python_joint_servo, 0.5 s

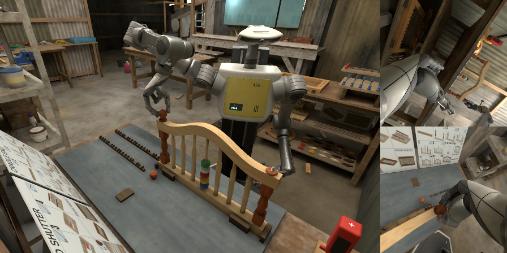R joints 131 87 -107 127 113 -98 142, 488 -334 1057, -2 34 -94, 9 -94 -34, 26, tips 15 30 134, 26 73 135, 7 72 135, -11 47 61. L joints -40 10 -5 101 143 -61 18, 260 138 634, 32 -56 77, -84 22 50, 104, tips 9 10 133, 25 -112 135, 6 -113 135, -11 -113 131. Torso joints 570. Base. Camera 1168 -89 1395, -85 -17 -49, -20 98 2
right.servo_j([2.293, 1.523, -1.875, 2.224, 1.965, -1.704, 2.483])
right.gripper.move(0.026)
right.move_thumb(0.015, 0.030, 0.134)
right.move_index(0.026, 0.073, 0.135)
right.move_middle(0.007, 0.072, 0.135)
right.move_ring(-0.011, 0.047, 0.061)
left.servo_j([-0.691, 0.173, -0.094, 1.764, 2.491, -1.072, 0.310])
left.gripper.move(0.104)
left.move_thumb(0.009, 0.010, 0.133)
left.move_index(0.025, -0.112, 0.135)
left.move_middle(0.006, -0.113, 0.135)
left.move_ring(-0.011, -0.113, 0.131)
torso.move(0.570)
base.move(0.000, 0.000, 0.000)

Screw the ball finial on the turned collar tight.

right.servo_j([2.330, 1.474, -1.927, 2.177, 2.088, -1.736, 2.890])
right.gripper.move(0.028)
right.move_thumb(0.015, 0.029, 0.134)
right.move_middle(0.007, 0.073, 0.135)
left.servo_j([-0.689, 0.172, -0.093, 1.759, 2.491, -1.076, 0.308])
torso.move(0.571)
